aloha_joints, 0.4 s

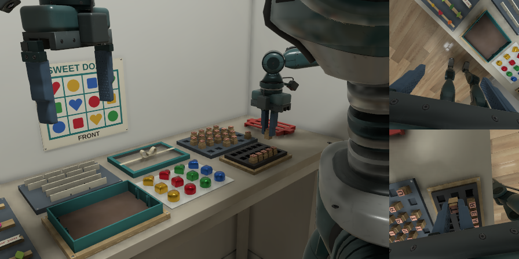R joints -50 48 29 122 53 -81 -54, 201 -447 76, 0 0 -100, -87 49 0, 17. L joints 88 47 -83 120 -89 95 -107, 384 162 295, 0 0 -100, 0 -100 0, 110. Torso joints 508. Base. Camera 91 515 398, 32 -89 -32, -94 -34 -1
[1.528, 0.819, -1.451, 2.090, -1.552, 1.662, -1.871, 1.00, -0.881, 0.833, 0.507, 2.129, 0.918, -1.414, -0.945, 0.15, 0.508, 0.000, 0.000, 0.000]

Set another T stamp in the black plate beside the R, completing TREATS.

[1.530, 0.818, -1.450, 2.089, -1.550, 1.663, -1.871, 1.00, -0.929, 0.695, 0.495, 2.190, 0.814, -1.411, -0.986, 0.00, 0.507, 0.000, 0.000, 0.000]
